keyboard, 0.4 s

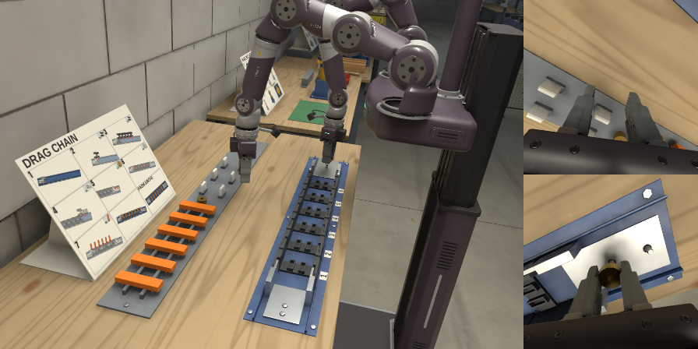R 276 606 1408, -1 100 0, 47 0 88, 27. L -12 575 1171, 0 100 0, 14 0 -99, 42. Base. Camera 656, 3 44 90, 100 -7 0

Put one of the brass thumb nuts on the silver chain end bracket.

R> d1 f16 w2 x10
